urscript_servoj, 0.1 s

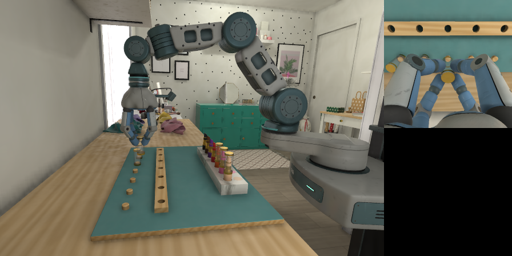R joints 25 -33 31 78 0 71 -49, 655 -4 122, 0 0 -100, 54 84 0, 18, tips 0 -19 157, 19 0 157, 0 19 158, -19 0 157. Torso joints 483. Base. Camera 466 597 282, 5 -98 -20, -100 -5 2
servoj([0.4338, -0.5782, 0.5386, 1.3579, -0.0073, 1.2410, -0.8466])
rq_move(226)
set_thumb([0.000, -0.019, 0.157])
set_index([0.019, 0.000, 0.157])
set_middle([0.000, 0.019, 0.158])
set_ring([-0.019, 0.000, 0.157])
set_torso([0.483])
set_base([0.000, 0.000, 0.0000])

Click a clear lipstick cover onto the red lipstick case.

servoj([0.4843, -0.6383, 0.3700, 1.5058, -0.0096, 1.2651, -0.8347])
rq_move(249)
set_thumb([0.000, -0.007, 0.151])
set_index([0.001, 0.000, 0.148])
set_middle([0.000, 0.000, 0.147])
set_ring([-0.001, 0.000, 0.148])
set_base([0.000, 0.000, -0.0005])
